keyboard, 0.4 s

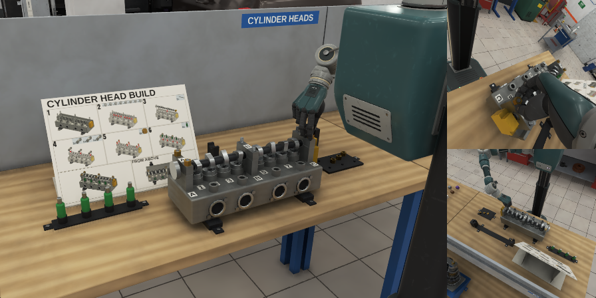R 263 466 1142, -1 100 1, -59 0 -81, 7, tips 13 36 124, 24 61 126, 6 55 124, -10 43 56, -22 42 51. Base. Camera 640, 1 42 91, 100 -3 0

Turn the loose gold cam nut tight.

> d1 r1 e37 x7 index -1 -2 -1 middle 0 1 1
